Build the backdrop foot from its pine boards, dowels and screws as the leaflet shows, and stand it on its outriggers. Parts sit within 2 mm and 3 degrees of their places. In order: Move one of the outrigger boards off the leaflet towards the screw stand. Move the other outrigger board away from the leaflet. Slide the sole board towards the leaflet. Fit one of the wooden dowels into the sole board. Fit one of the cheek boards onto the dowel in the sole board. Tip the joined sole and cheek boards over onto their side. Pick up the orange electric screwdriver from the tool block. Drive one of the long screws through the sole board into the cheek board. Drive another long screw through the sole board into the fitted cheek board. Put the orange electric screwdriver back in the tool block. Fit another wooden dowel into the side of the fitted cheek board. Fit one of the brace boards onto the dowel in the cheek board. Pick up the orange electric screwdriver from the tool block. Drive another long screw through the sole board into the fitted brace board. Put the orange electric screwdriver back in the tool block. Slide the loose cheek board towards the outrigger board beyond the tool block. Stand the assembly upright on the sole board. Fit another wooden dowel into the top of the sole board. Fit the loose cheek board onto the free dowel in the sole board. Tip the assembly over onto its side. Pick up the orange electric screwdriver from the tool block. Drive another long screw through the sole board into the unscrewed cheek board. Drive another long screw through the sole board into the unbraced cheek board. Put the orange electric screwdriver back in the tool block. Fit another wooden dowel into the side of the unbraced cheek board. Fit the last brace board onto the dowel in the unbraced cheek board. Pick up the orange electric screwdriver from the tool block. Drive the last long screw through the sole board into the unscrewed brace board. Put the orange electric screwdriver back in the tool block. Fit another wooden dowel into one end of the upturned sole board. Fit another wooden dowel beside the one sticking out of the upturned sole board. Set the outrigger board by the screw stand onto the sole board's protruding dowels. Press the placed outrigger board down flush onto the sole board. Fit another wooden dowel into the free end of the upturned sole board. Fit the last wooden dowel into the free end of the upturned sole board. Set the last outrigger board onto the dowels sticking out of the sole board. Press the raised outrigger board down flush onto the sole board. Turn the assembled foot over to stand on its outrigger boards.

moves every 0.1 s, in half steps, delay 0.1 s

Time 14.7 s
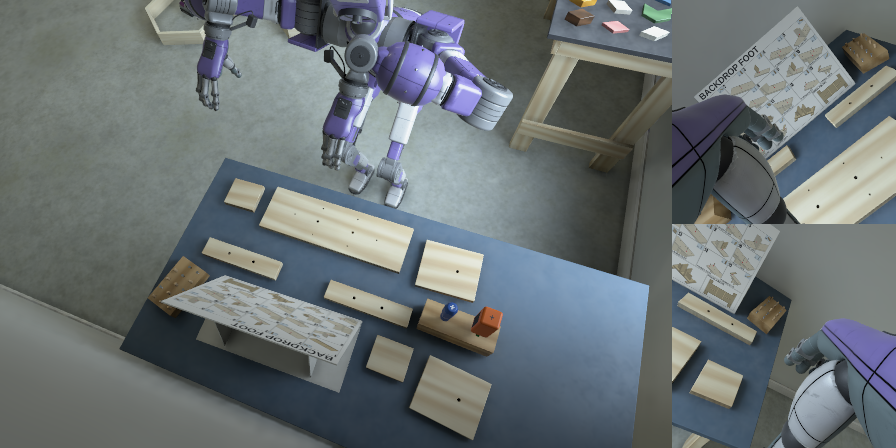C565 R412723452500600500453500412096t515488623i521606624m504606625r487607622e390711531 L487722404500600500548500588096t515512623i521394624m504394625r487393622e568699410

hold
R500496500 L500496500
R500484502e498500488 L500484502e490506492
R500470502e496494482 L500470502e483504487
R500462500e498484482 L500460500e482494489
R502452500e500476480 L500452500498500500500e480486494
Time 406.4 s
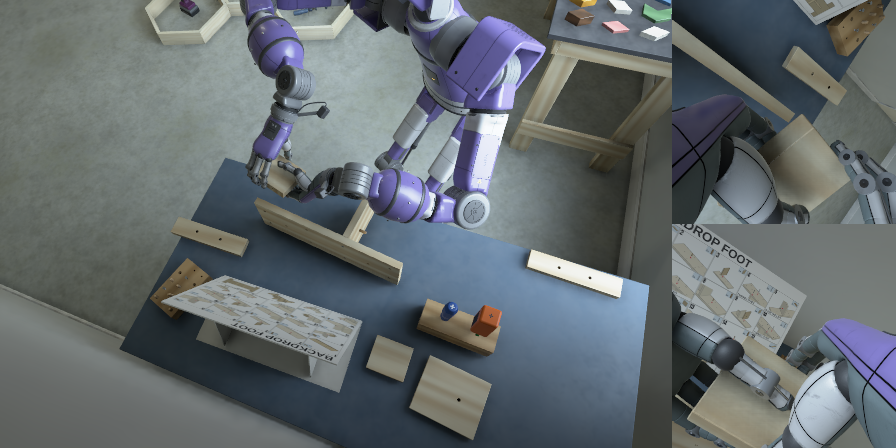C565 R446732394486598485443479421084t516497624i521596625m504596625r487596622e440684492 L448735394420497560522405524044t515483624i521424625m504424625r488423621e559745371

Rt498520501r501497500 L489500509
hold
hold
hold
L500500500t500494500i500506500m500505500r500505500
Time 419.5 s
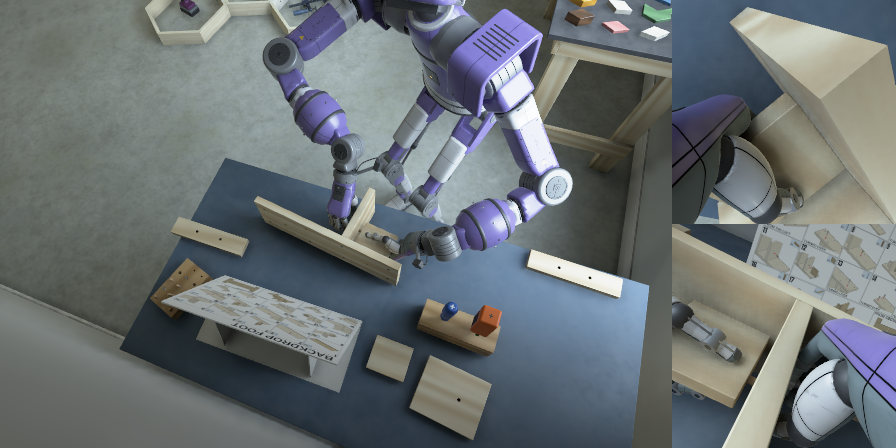C565 R491782380518598490451500413013t515532624i521560625m504561625r487562622e452716466 L503785367412502547504401513013t516469624i521440626m504442624r488443622e613748385

Ri502503501 L486498509t502473489i499518493m500509496
Ri502504501
hold
Ri502505501 Lt502472489
hold
Ri503505501
R515500495i503505501
Ri503506501 L489498510t501473490m501508497
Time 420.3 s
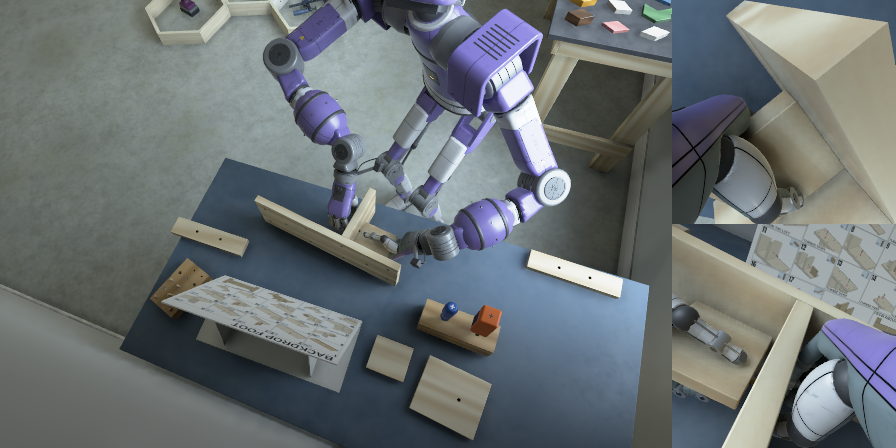C565 R491782380517598490451500413013t515532624i521560625m504561625r487562622e452716466 L502785368411502546504401514013t516469624i520440625m504442623r487443621e612749384

L487498511
R516500497 L485498512
Ri503506502 L481498513t502473490i500516494m500506499r501503499
Ri503506502 L476498517
Ri503506502 L474500517
R515500495 L474498517t502475491i500515495
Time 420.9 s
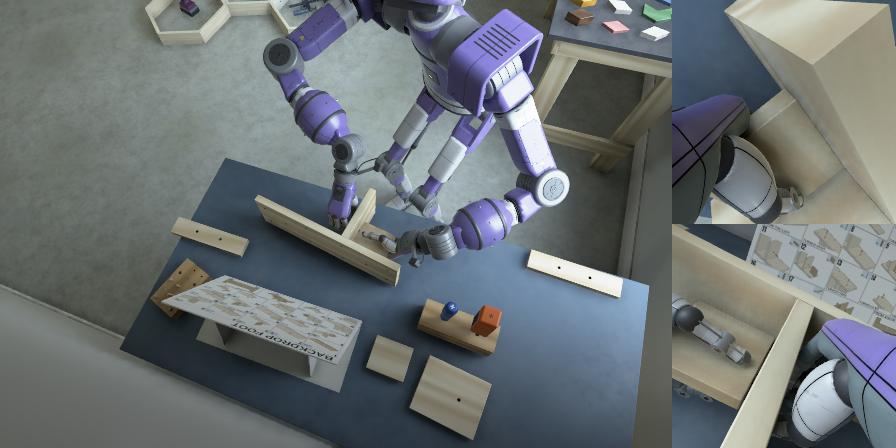C565 R491782380517598490451500413013t515532624i521560625m504561625r487562622e452716466 L501785368411502546504401514013t516469624i520440625m504441625r488443621e611749384

Ri503507502 L476496517t501477492i500514495m500505498r500502499
L478494516t501478492i500513495m500504498
Lt501479493i500512495
Ri503508502 L484496514t500480494i500512496r500501500
L484498514t501476492i499514495m500505498
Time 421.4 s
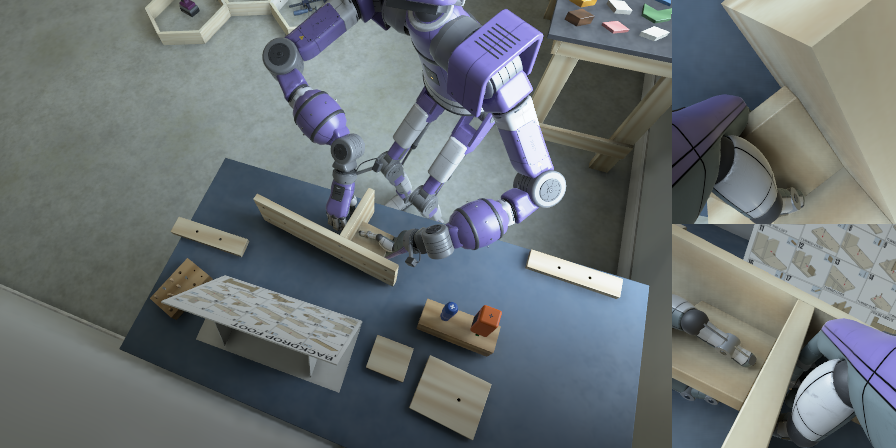C565 R490782380517598491450500413013t515532624i521560625m504561625r487562622e452716466 L499785369411502546505401513013t517469624i521440625m504442624r488444621e610750384

R521500495 Lt501473490i499516495m500506498r500502499
L486498513i499515494
Ri504508502
Lt501475491i500514495m501504498
hold
Lt501476491i500513495r500501500
Ri504508502 Lt501477492
hold
L484498514t501475491
R523500494 L482498515t501474490i499514494m500505498r500502499
R523498494i505509502 L479496518t501473490
L476496521i499515495
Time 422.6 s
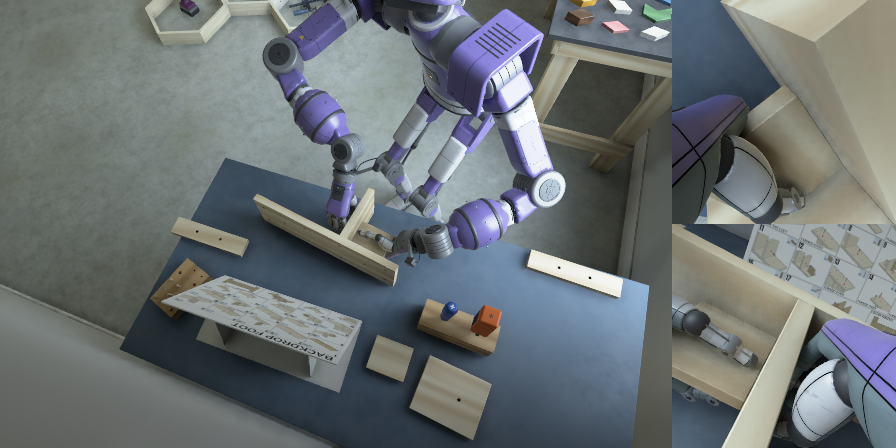C565 R490782380517598491450500413014t515532624i521561625m504561625r487562622e452716466 L499785369411501546505401513013t517470624i521441625m505442624r488444621e609750385

R525498493 L474494524t501471488i499516494m500506498
L474492524t501470488
Ri505508503 L476490523t501471489
Lt501472489i499515494m500505498
Ri505509503 L477492521t501474490
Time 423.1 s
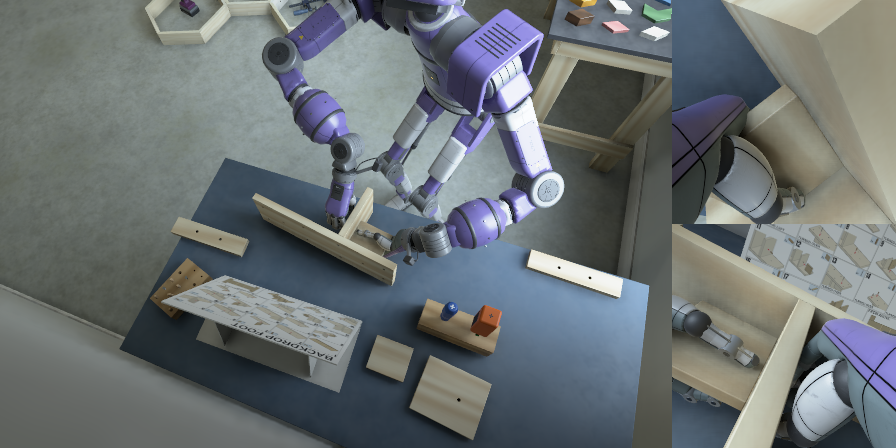C565 R489782381516598491449500414013t515532624i521561625m504561625r487562622e452715467 L498785370411501546505401513013t517469624i521441625m504442624r487444621e609751385

L477494521t500476491i499514495
Ri506511502 L477496521t500477492i500513495m500504498
L477498521r500501500
L477496521t500477492
hold
Lt500475491r501502499
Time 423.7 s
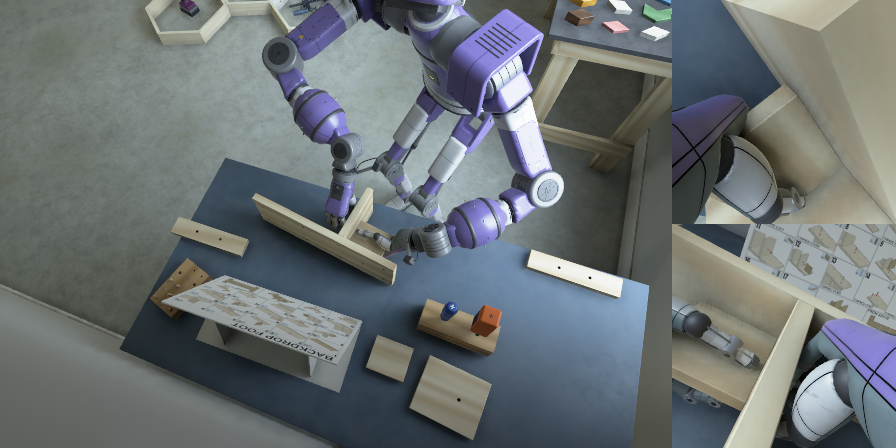C565 R489782381516598491449500414013t515532624i521561625m504561625r487562622e452715467 L498785370411501546505401513013t518470624i522441625m504442624r487444621e609751385

hold
Ri507511502 Lt500474490i498514495m501505498
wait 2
R530500489 L477494521t501473490m500505498
R530500488496490495500 L476496521
R531500487 L472494522
R531502487 L470494523
L470492523
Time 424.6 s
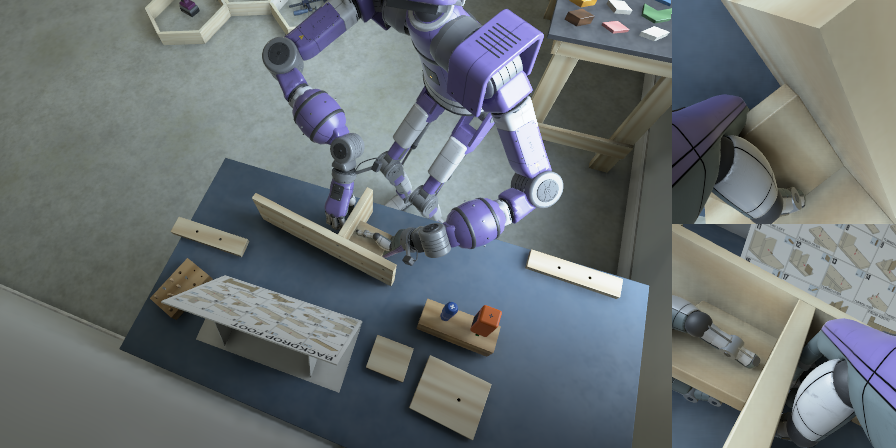C565 R489782381515598491450500413013t515532624i521560625m504561625r487562622e452715467 L497785370411501546506401513013t518470624i520441625m504442624r488444621e608751385

Ri507512503 L471490525t500474491r500501500
L472492524
Ri508513503 L472494524
Ri508514503
L474496524
Ri508514503 Lt500475491m500504498
Ri508515503
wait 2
R534500488 L478496522
R528500490498494494500i509516503 L481496519
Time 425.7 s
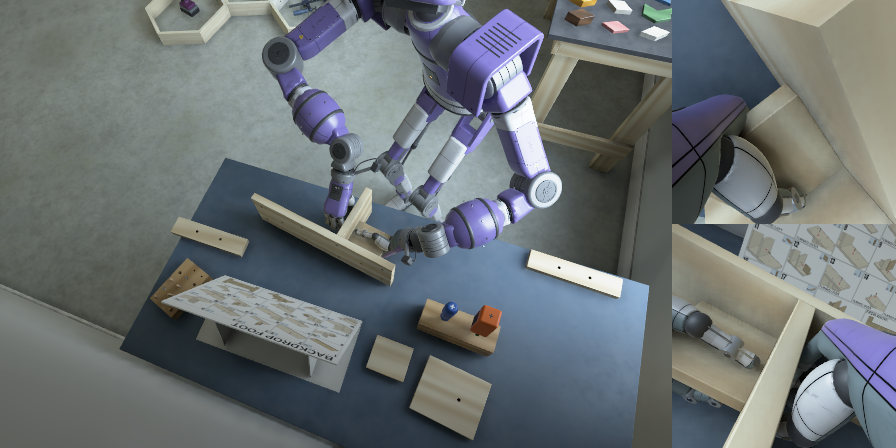C565 R488782381515598491450499414013t515532624i521560625m504561625r487562622e451715467 L497785370411501546506401513013t517470624i520441625m504443624r488444621e608751385

R521500493499496496500 L488496515
R513498494499496498500 L495496510
R507498495498498501500i507516503 L499496509
R505498496i507516503 L499496509
R505498496i505513502 L498496507
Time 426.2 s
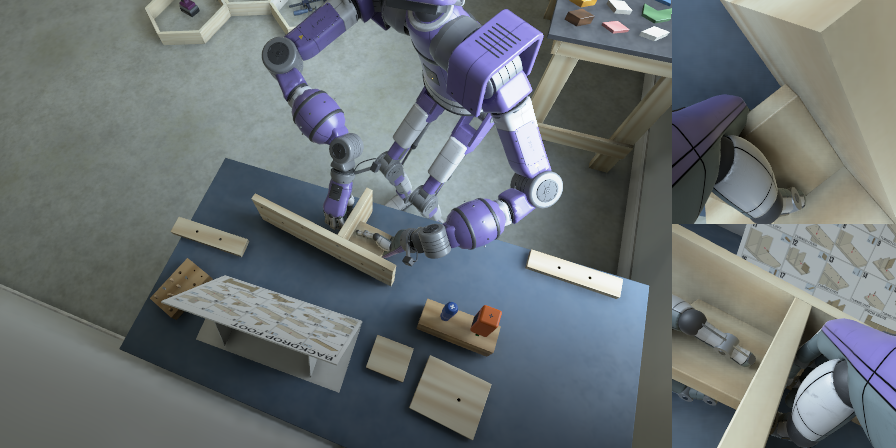C565 R488782381514599491449499414015t515532624i525565626m504561625r487562622e451716467 L497785370411501546506401513013t517470624i520441625m504442624r488444621e609751385

Ri503510501
Ri502509501 Lt500477492i500513495r500502499
Ri501507501 Lm500504499
Ri500505501 Lt500483495i500510497m500503499
R504500499i500504501 Lt500494499i500503499m500501500r500501500
R500500500i499502500 Lt500501500i499500500m500499500r500499500
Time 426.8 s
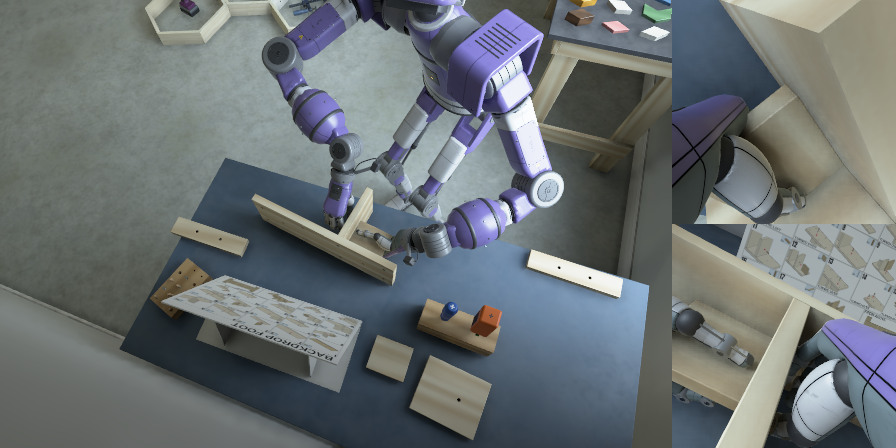C565 R488782381515598490449499414017t515532624i524568627m504561625r487562622e451716467 L498785370411501546506401513014t518470625i520440626m504442624r488444621e609751385

R496496501i499501500 Li499499500r500498500
R492492503i499500499 Lt500501500i500498500m500498500r500497500
R491484505i498498499e492482503 L501498502t499502500i500498500m500497500r500497500
R491476505i498496499 L504498501t499505500i500493500m500494500r500493500
R495466504i498495499 L513498502t498510499i500489499m500488500r500485500
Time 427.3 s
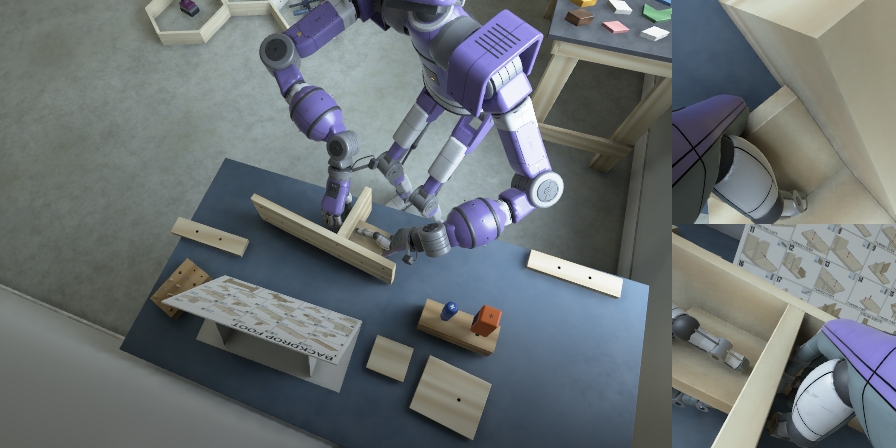C565 R486779382515598490450499414016t515532624i522566626m504561625r487562622e450713469 L498785370412501547506401513022t518474625i520436626m504438624r488440621e609751385

R496458501i499495499 L521498505t498509500i501487500m500486501r500484500
R498454501 L529500517t498506500
R500454500 L535500528r500495500
R500454500e497468497 L541502539
R502454499e497464497 L542502542
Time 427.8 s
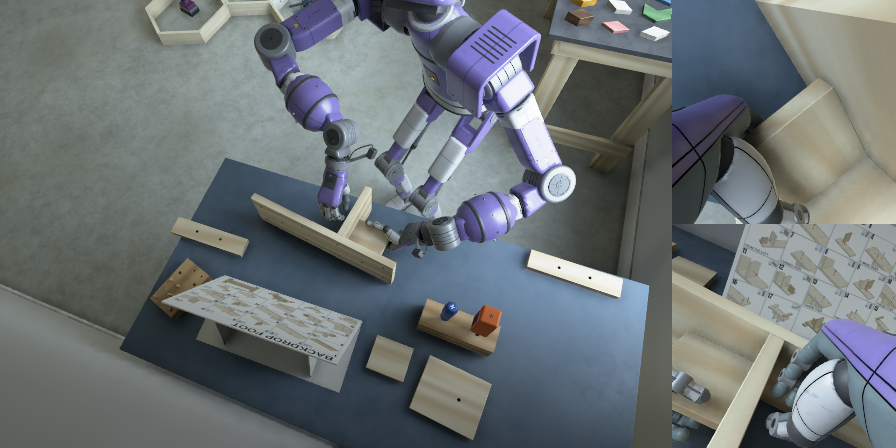C565 R486768382515598490450499414014t515532624i521562625m504561625r487562622e448707469 L505784375412502547505401513044t515483625i521424626m504424625r488424621e615748387

R502460499 L541500545
R498468501 L538500542
R498476501 L528502531
R500486500 L517502519
R500494500 L510500509
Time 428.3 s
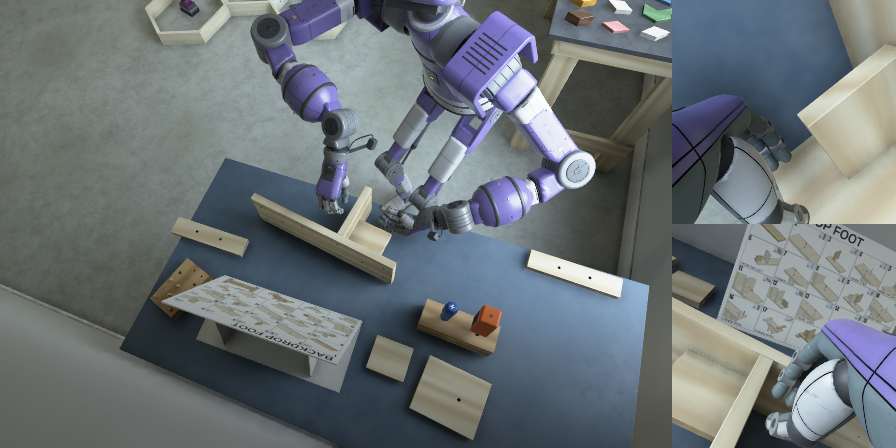C565 R486759382515598490450499414014t515532624i521561625m504561625r487562622e447700469 L515784386412502547505401513044t515483625i521424626m504424625r488424621e627743394

hold
hold
hold
L513496506
L530490513
L555482523
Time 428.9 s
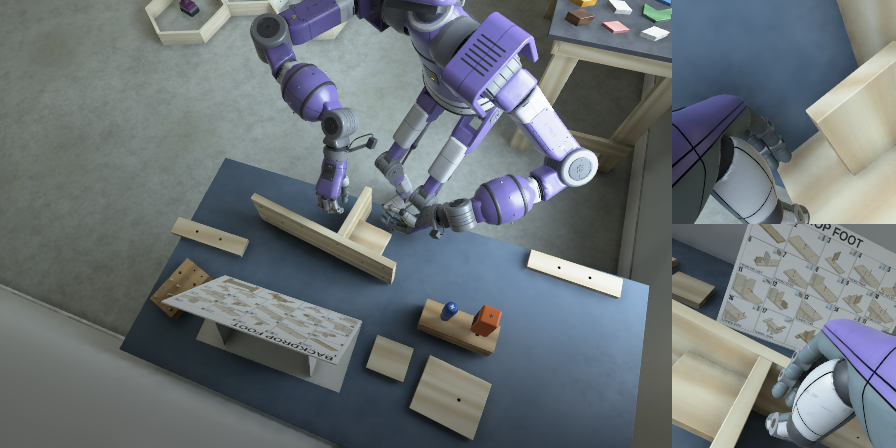C565 R486759382515598490450499414014t515532624i521561625m504561625r487562622e447700470 L517784387412502547505401513044t515483625i521424626m504424625r488424621e630740396

L575474533
L584468534
L581460525
L566448502
L552436480
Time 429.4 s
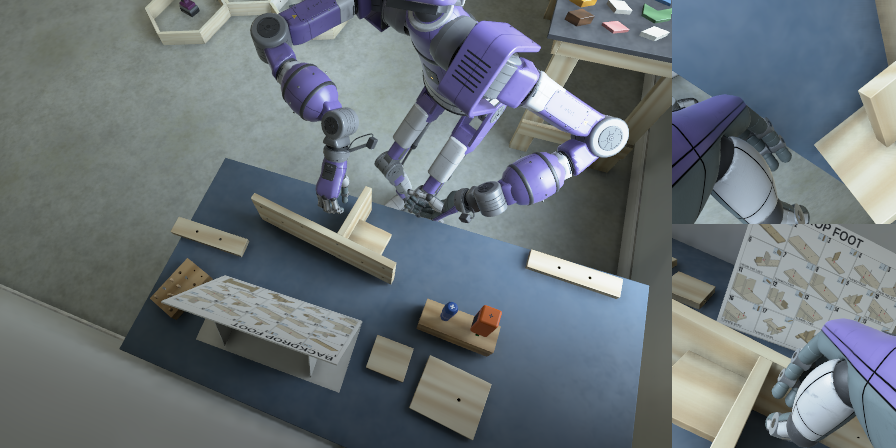C565 R486758382515598490450499414014t515532624i521561625m504561625r487562622e447700470 L537775393411503546504401514044t515483625i521424626m504424625r488424621e645725411

L535432460
L516434448
L488444436
L463456430
L449464427
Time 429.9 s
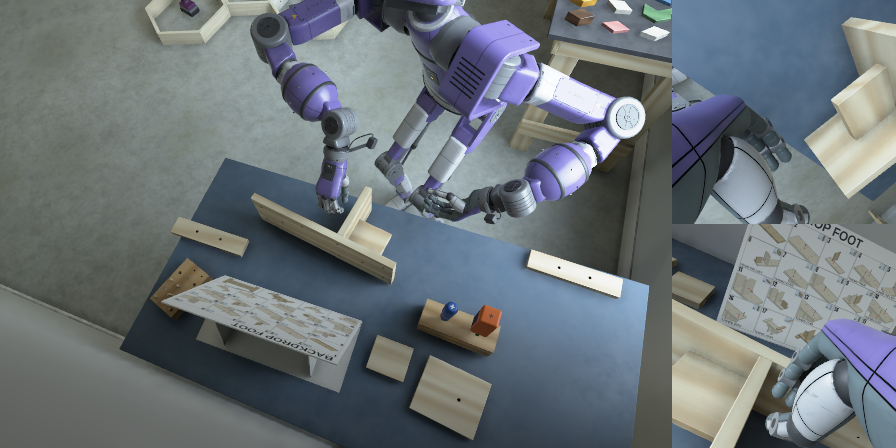C565 R486758382515598490450499414014t515532624i521561625m504561625r487562622e447700470 L543759382412503547504401514044t515483625i521424626m504424625r488424621e646720408

L446470430
L458480447
L473486465
L488492483
hold
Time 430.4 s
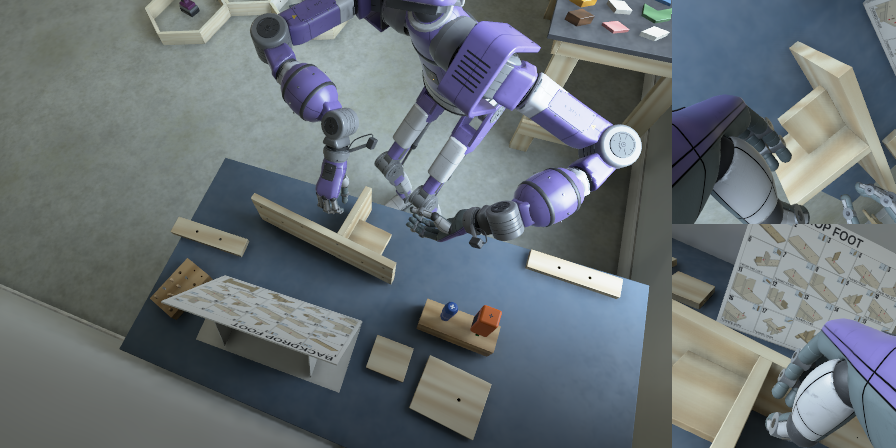C565 R486759382515598490450499414014t515532624i521561625m504561625r487562622e447700470 L531752366412502547505401513044t515483625i521424626m504424625r488424621e638719387

hold
hold
R491492510
R481482524
R468468543
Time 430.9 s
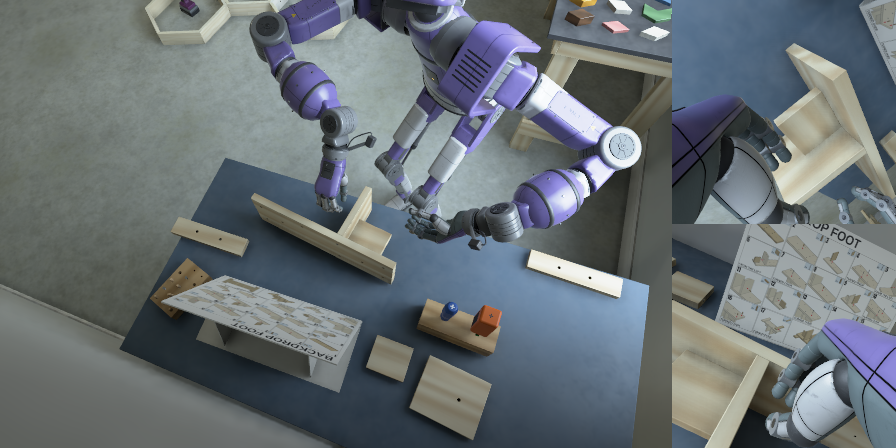C565 R484757383515598490450499414014t515532624i521561625m504561625r487562622e447700470 L531752366412502547505401513044t515483625i521424626m504424625r488424621e638719388

R456456557e474466566
R452452563e476460576
R452452563
R464464549
R476478529
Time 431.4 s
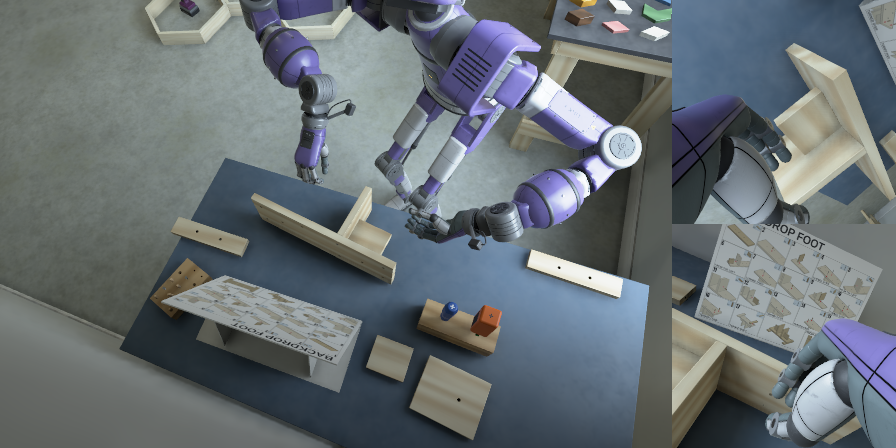C565 R472745400515598490450498414014t515532624i521561625m504561625r487562622e440691492 L530752366412502547505401513044t515483625i521424626m504424625r488424621e638718388

R489490512
R497496503
hold
hold
hold
B500502501
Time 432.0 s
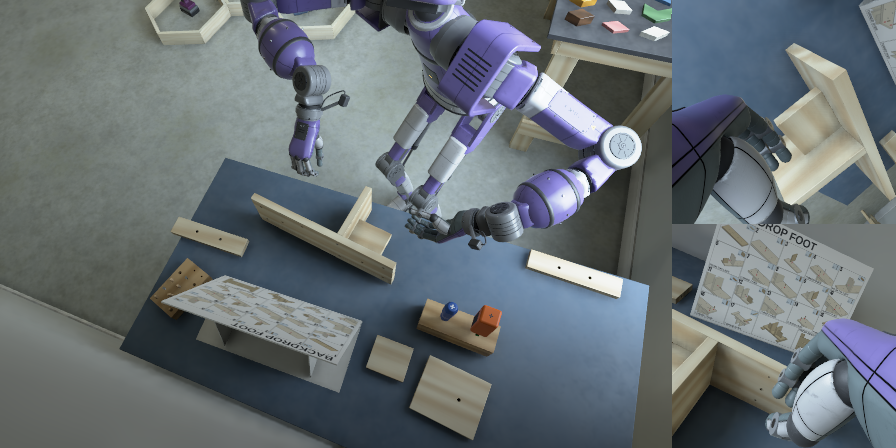C565 R471743402515598490450499413014t515532624i521561625m504561625r487562622e439690495 L531752366412502547505401513044t515483625i521424626m504424625r488424621e638718388

B499506503
B498510505
B497514507
B496518510
B496522512
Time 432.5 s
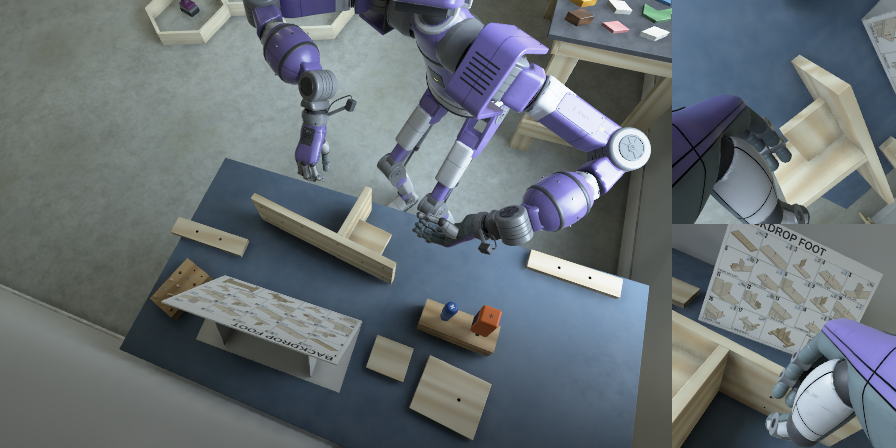C565 R477743396515598490452499412014t515532624i521561625m504561625r487562622e444690488 L538752361411502545504401513044t515483625i521424626m504424625r488424621e644718385

L500500500 B495525513
B494528514
B494530516
B493533518
B493534518
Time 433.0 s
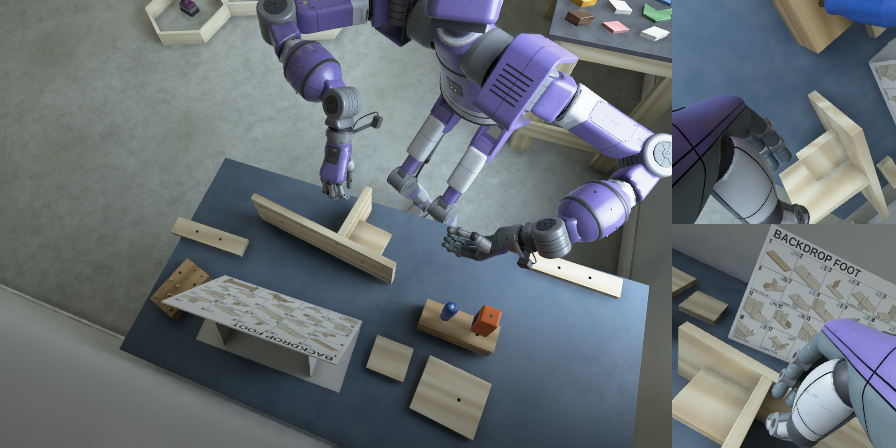C565 R494743381516598491457499410014t515532624i521561625m504561625r487562622e456690470 L557752350408502539503401514044t515483625i521424626m504424625r488424621e662718380

B492536519
B492536519
B492537520
B493537519
B493536519
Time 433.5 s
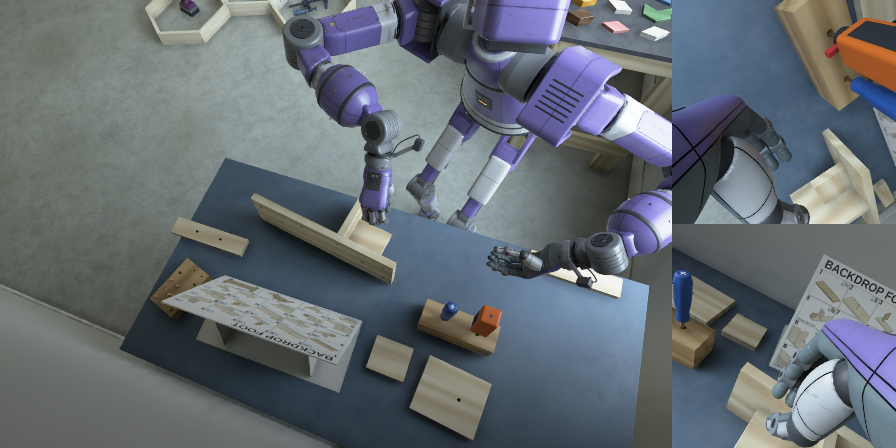C565 R516743364516598493463499407014t515532624i521561625m504561625r487562622e469690454 L580752338406502533503401514044t515483625i521424626m504424625r488424621e680718376

B492536519
B492534518
B493532517
B494531517
B495528515
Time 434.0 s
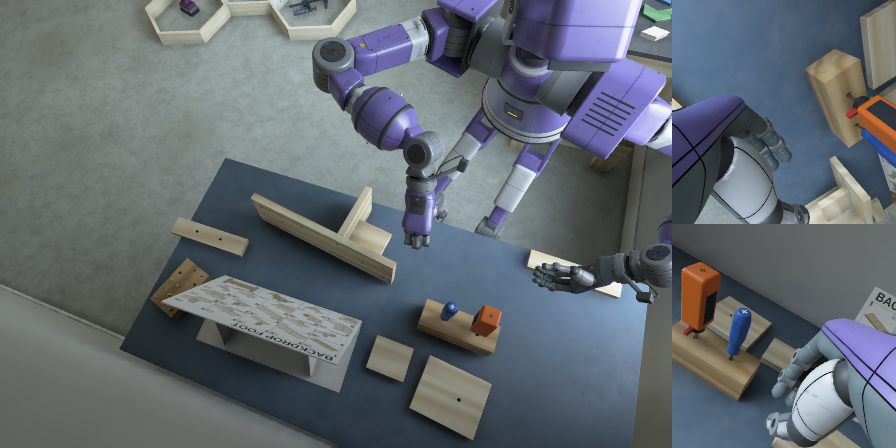C565 R540743348517598494470499404014t515532624i521561625m504561625r487562622e489690431 L607752326403502526502401514044t515483625i521424626m504424625r488424621e706718371

B495525513
B495522511
B496518510
B497514508
B498510505
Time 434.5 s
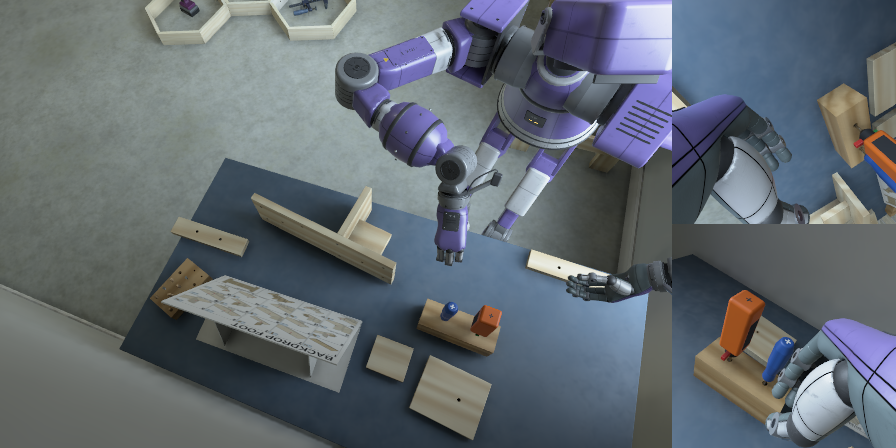C565 R555743340517598495474499403014t515532624i521561625m504561625r487562622e500690421 L622752321402502522501401514044t515483625i521424626m504424625r488424621e720718370

B499506503
hold
hold
R498498500t500499500i500501500m500501500r500502500
R504488492t500493500i500507500m500507500r500507500
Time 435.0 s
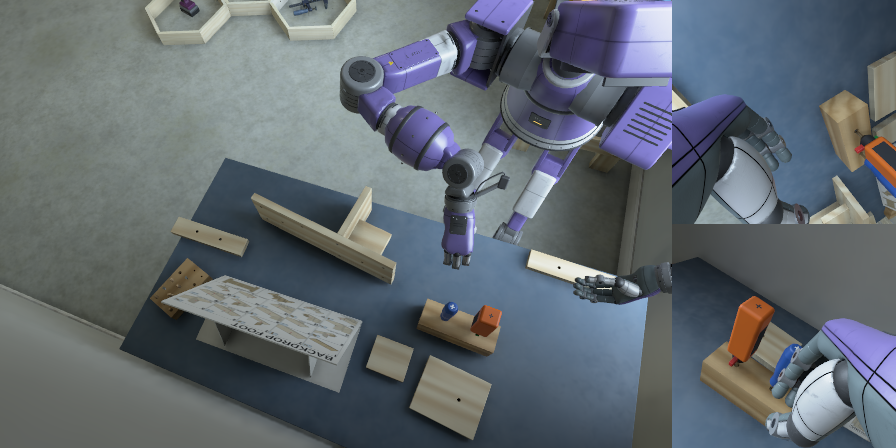C565 R556743339517598495475499403014t515532624i521561625m504561625r487562622e501690420 L624752320402502521501401514044t515483625i521424626m504424625r488424621e721718370

R507474482500502502500t500488500i500512500m500512500r500512500
R512456467500506506500t500484500i500516500m500516500r500516500
R517442455500508506500t500482500i500517500m500518500r500517500
R522446443502508508500t500483500i500516500m500517500r500516500
R524458432503510510500m500511500e550462435
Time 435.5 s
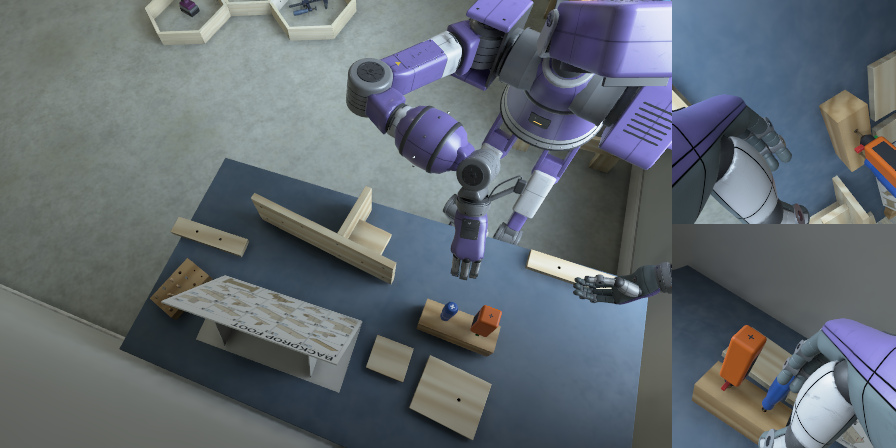C565 R559733330513599494471499404054t515513624i521581625m504582625r487582622e505685413 L624752320402502521501401514044t515483625i521424626m504424625r488424621e721718370

R527478422501510510500e562472428
R529500416501512512500
R527520420501512512500
R524534430501510510500
R517532451500506506500
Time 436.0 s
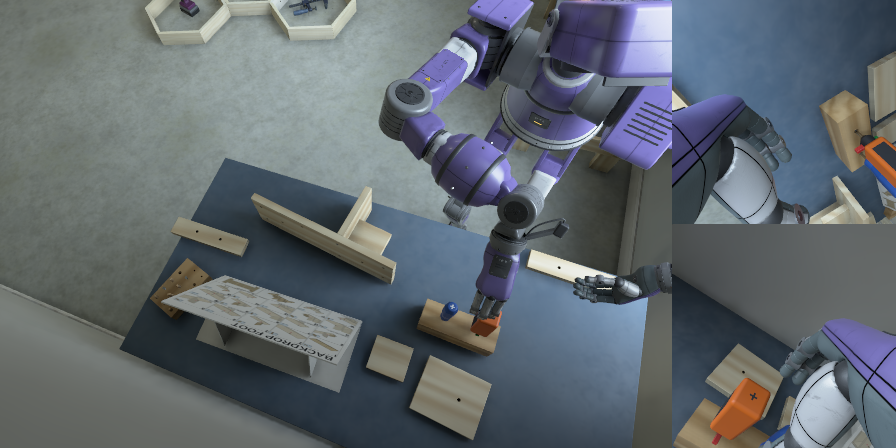C565 R566731309503600496461498408070t515504624i521589625m504589625r487589622e523680393 L624752320402502521501401514044t515483625i521424626m504424625r488424621e721718370

R510524469498504504500
R503512486
hold
R500502500
hold
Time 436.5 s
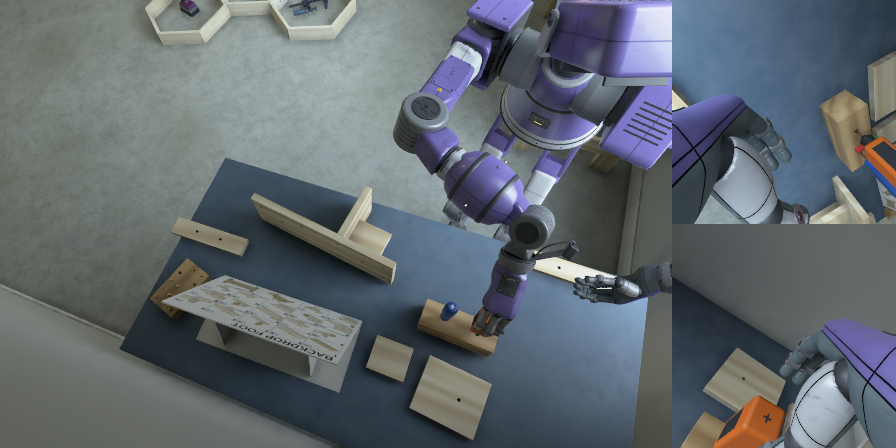C565 R568736303500600496459496409070t515504624i521589625m504589625r487589622e530683387 L624752320402502521501401514044t515483625i521424626m504424625r488424621e721718370

hold
hold
hold
R502500500
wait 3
R500508500
R500520500
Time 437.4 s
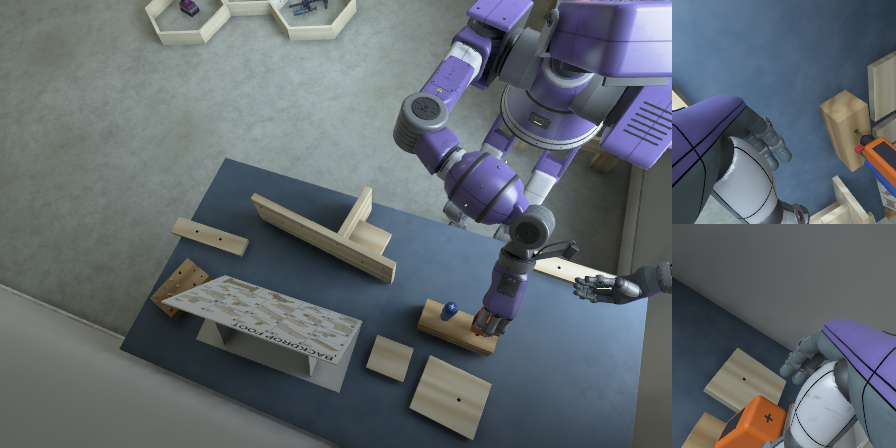C565 R568736303500600496459496409070t515504624i521589625m504589625r487589622e530684386 L624752320402502521501401514044t515483625i521424626m504424625r488424621e721718370

R500534500500502500500e504508496
R500544500e504512496
R500550500e502528494
R500554500e502532494
R500552500
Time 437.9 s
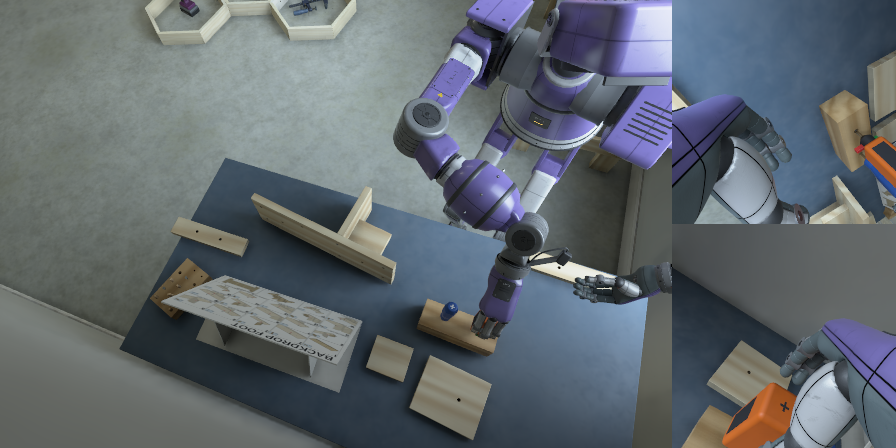C565 R568746303500600496458496409070t515504624i521589625m504589625r487589622e530688386 L624752320402502521501401514044t515483625i521424626m504424625r488424621e721718370

R500546500
R500538500
R500522500
hold
R498504500
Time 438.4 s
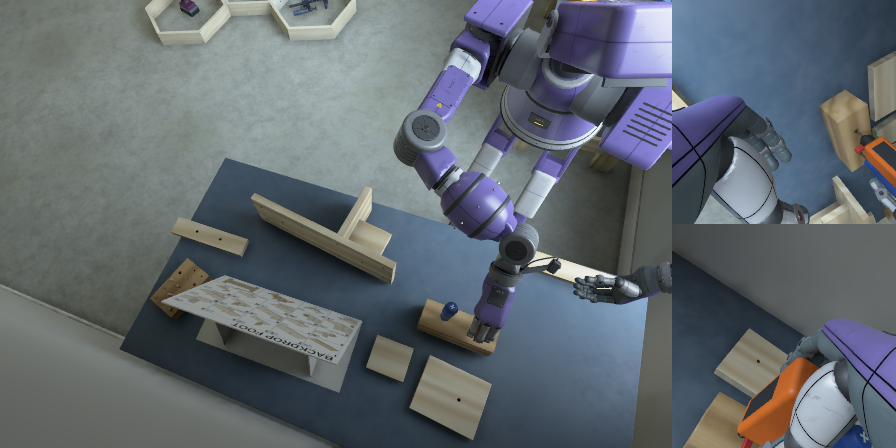C565 R568757303500600496458496409070t515504624i521589625m504589625r487589622e531694385 L624752320402502521501401514044t515483625i521424626m504424625r488424621e721719370

hold
R500500500
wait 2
Rt500507500i500495500m500495500r500496499
hold
Ri500495500m500495500r500496500
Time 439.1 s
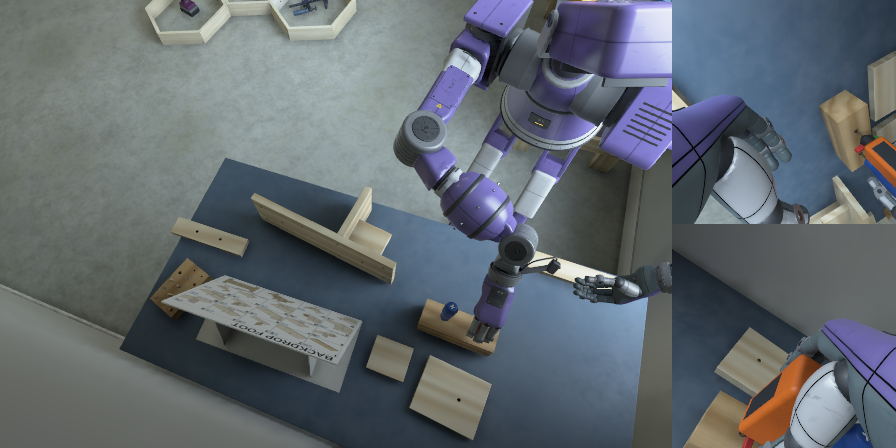C565 R568757303500600496458496409068t515505624i521588625m504589625r487588622e531694385 L624752320402502521501401514044t515483625i521424626m504424625r488424621e721719370

Rt500505500i500495500m500495500r500495500
Rt500504500i500495500m500495500r500495500
Rt500504500i500495500m500495500r500495500
Rt500504500i500495500m500495500r500495500
Rt500504500i500495500m500495500r500495500
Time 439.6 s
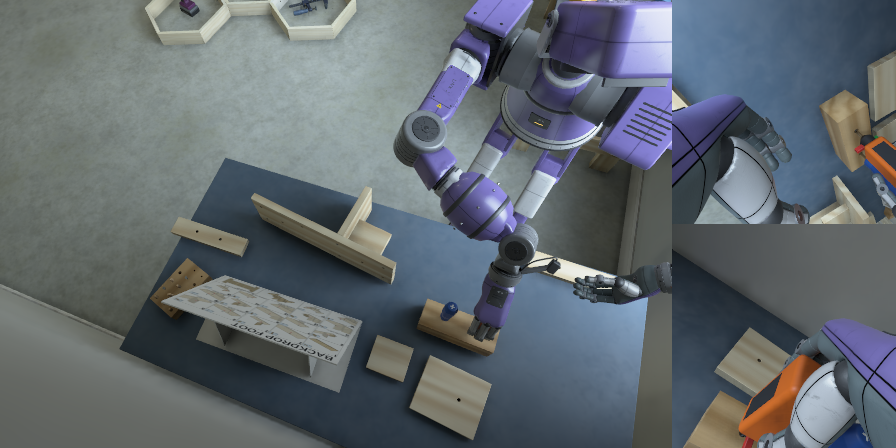C565 R568757303500600496458496409051t515514624i521579625m504580626r487581621e531694385 L624752320402502521501401514044t515483625i521424626m504424625r488424621e721719370

Rt500504500i500495500m500495500r500495500
Rt500504500i500501500m500500499r500495500
Rt500504500m500501500r500495500
Rt500504500r500495500
Rt500504500r501500500
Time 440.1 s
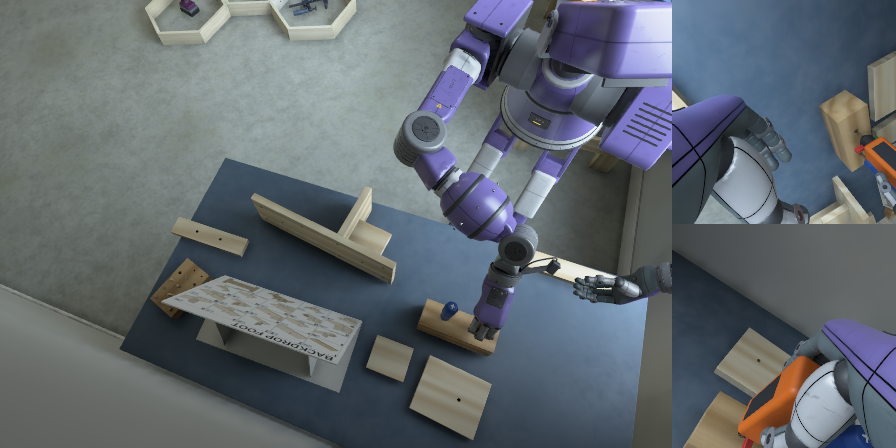C565 R568757303500600496458496409043t515520624i521578626m504578625r487573622e531694385 L624752320402502521501401514044t515483625i521424626m504424625r488424621e721719370

Rt500504500r500501500
Rt500499500r500499500
Rt502519495i500488498m500493498r500497499
Rt504538485i500476494m500487496r501494499
Rt507550473i499468490m500482494r501491498
Rt506546476i499471491m500484495
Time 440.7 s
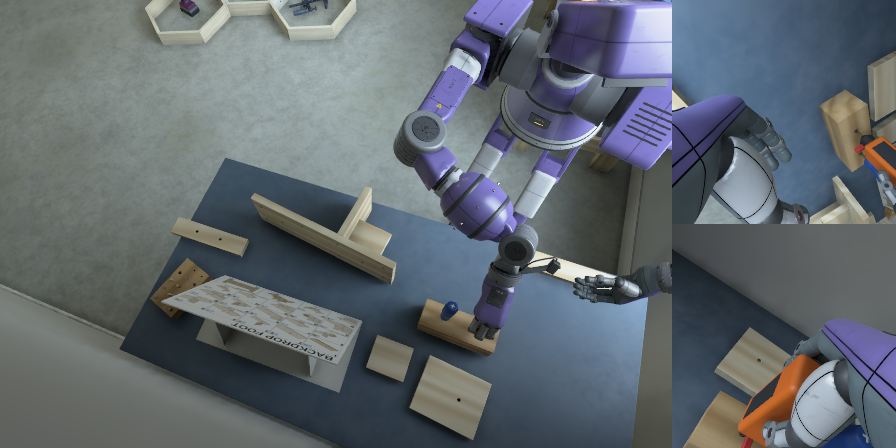C565 R568757303500600496458496409036t516525624i521576625m504576625r488572621e531694385 L624752320402502521501401514044t515483625i521424626m504424625r488424621e721719370

Rt504541482i500474493m501485496r500493499
Rt501536485i501476494m501487497
hold
hold
R500488500
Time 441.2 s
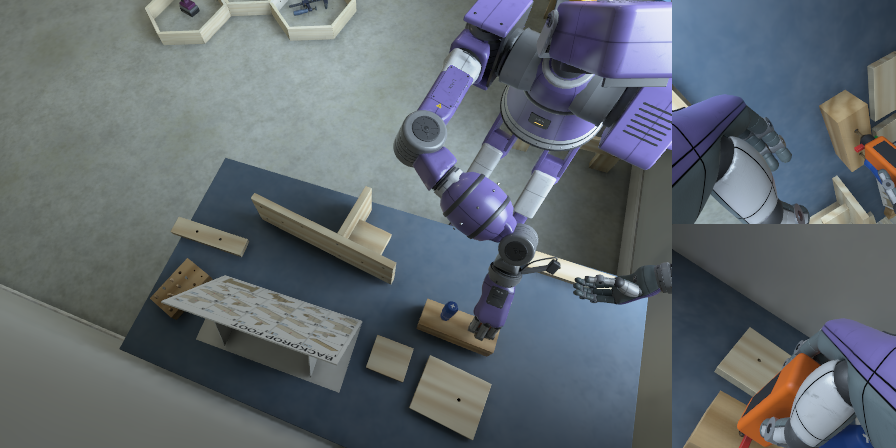C565 R568757303500600496458496409035t518525624i521576625m504576625r487570622e531694385 L624752320402502521501401514044t515483625i521424626m504424625r488424621e721719370

R500474502
R500450502t500539483i499475494r501495499
R500436502t501543479i499472492m501485495e498458504
R500426502t503548474i499469490m501483494r501494498
R500428502t504549472i499468489r501493498
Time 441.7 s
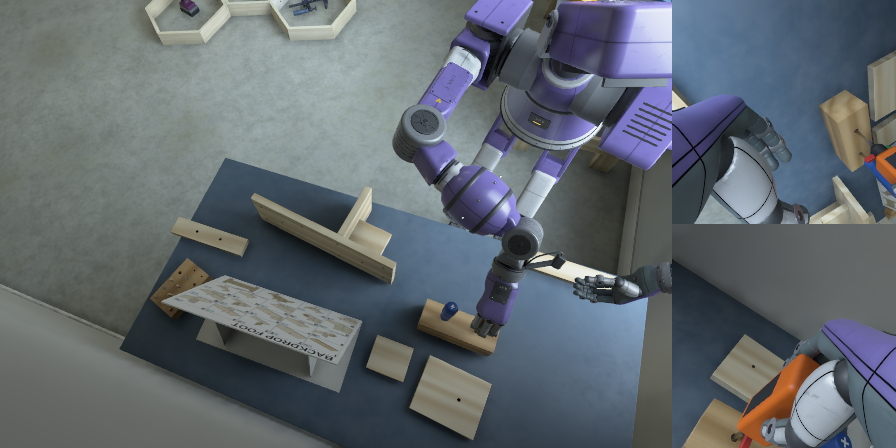C565 R568746304500600496458496409035t516525624i521576625m504576625r487571622e530687386 L624752320402502521501401514044t515483625i521424626m504424625r488424621e721719370

R500446502m500482494
R500464502r501492498
R500484502
R500494500
hold
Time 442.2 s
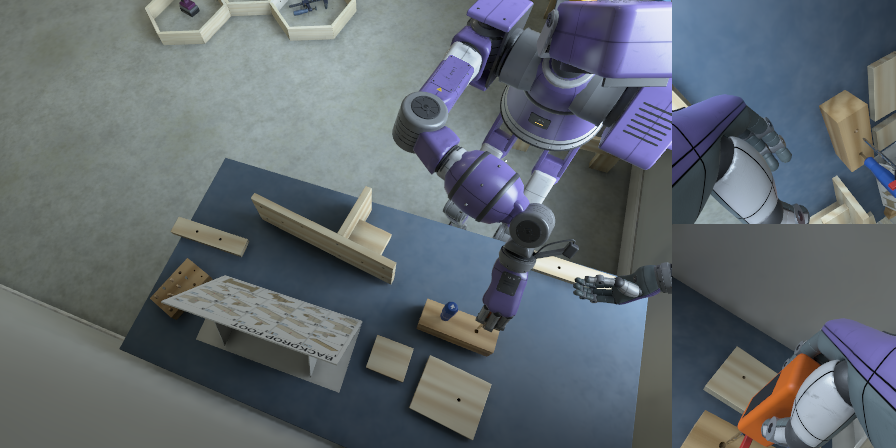C565 R568736304500600496458496409035t516526624i521576625m504576625r487571622e530683387 L624752320402502521501401514044t515483625i521424626m504424625r488424621e721719370

hold
Rt503549473r500502500
Rr500503500
Rr500503500
hold
Rt507548473r501498500
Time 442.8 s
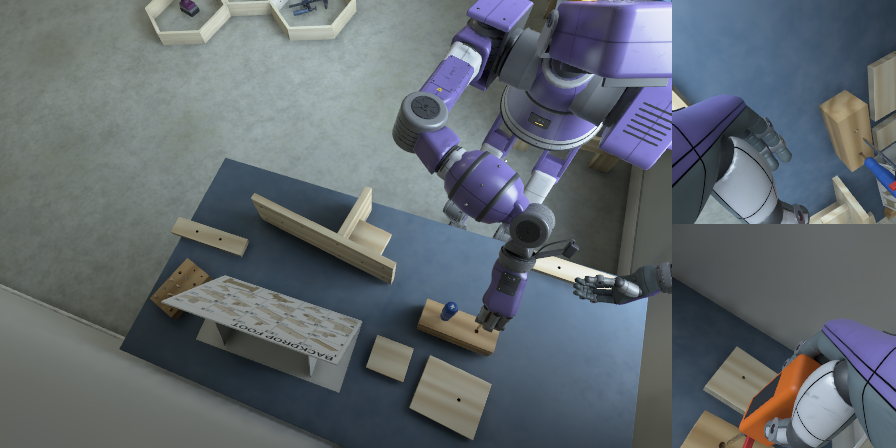C565 R568736304500600496458496409035t513526624i521576625m504577625r487574622e530683387 L624752320402502521501401514044t515483625i521424626m504424625r488424621e721719370

Rr501495499
hold
hold
Rr500497500
Rr500496500
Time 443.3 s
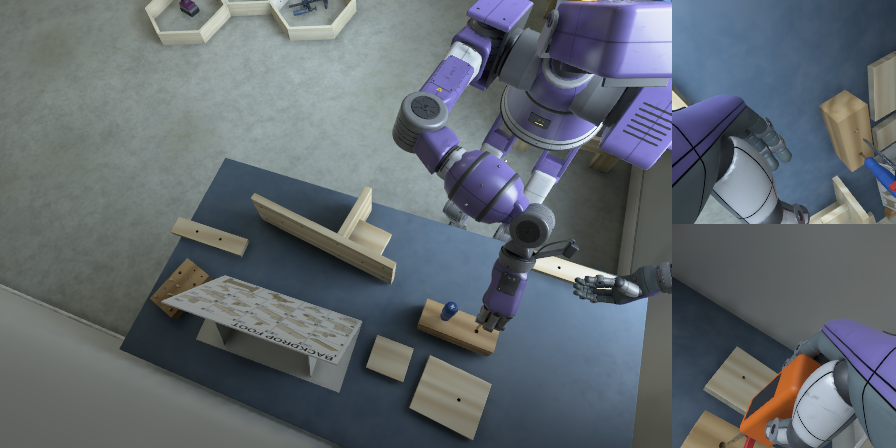C565 R568736304500600496458496409035t513526624i521576625m504577625r487574621e530683387 L624752320402502521501401514044t515483625i521424626m504424625r488424621e721719370

Rr500494500
Rr501492499
R502496502r501491499
R506486508r502491498
R513470517
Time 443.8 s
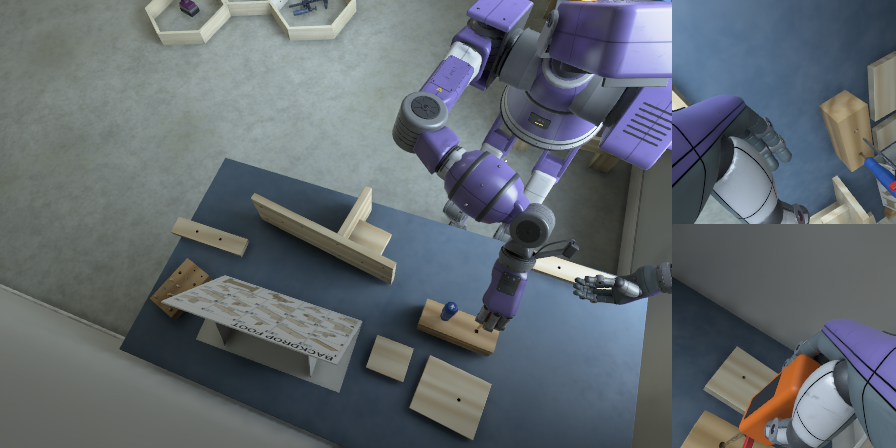C565 R568736304500600496458496409035t514526624i521576625m504577625r486572622e530683387 L624752320402502521501401514044t515483625i521424626m504424625r488424621e721719370

R522448531e500464506
R531430542e503450512
R535418550e507446512
R537416552502500502500e507450514
R537416550e511450513
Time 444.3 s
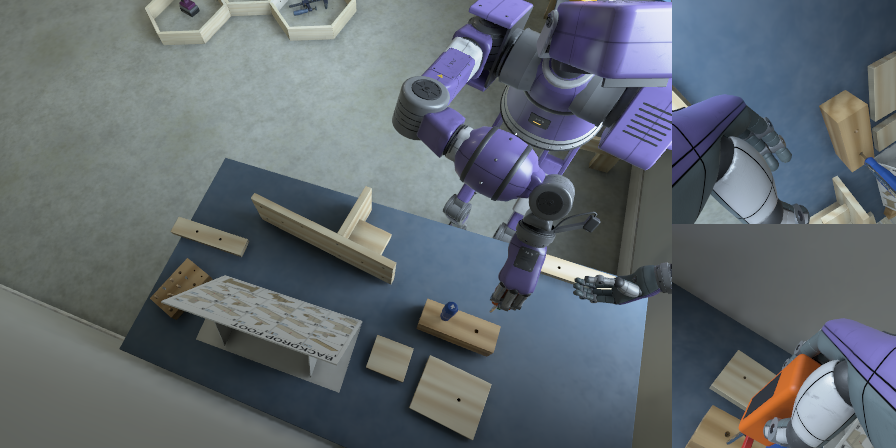C565 R575721313500600496458496409035t514526624i521576625m504577625r487572622e529673390 L624752320402502521501401514044t515483625i521424626m504424625r488424621e721719370

R535426546e515454511
R528440534e511466509
R517462523e506476508
R509482511
R502494504
